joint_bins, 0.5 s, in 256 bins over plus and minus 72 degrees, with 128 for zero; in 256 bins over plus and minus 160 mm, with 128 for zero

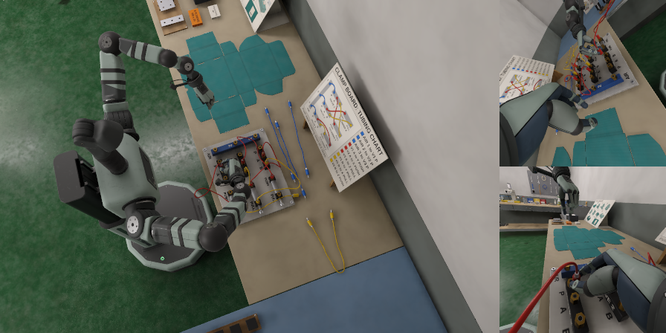R joints 124 33 26 112 -22 -27 -37, 402 -27 910, -52 49 -70, 62 78 9, 3, tips 13 28 105, 13 50 106, 6 38 55, -8 35 49. L joints 160 59 28 120 37 -32 -86, 421 228 987, -1 0 -100, -45 89 0, 13, tips 12 -22 104, 13 -57 106, 6 -37 62, -8 -34 55. Torso joints 658. Base. Camera 389 -602 2408, 8 33 -94, 94 -33 -4

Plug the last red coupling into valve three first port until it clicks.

127 128 128 128 128 128 127 0 128 128 128 128 128 128 128 128 128 128 128 128 128 128 128 128 128 128 128 40 128 128 128 128 128 128 128 128 128 128 128 128 128 128 128 128
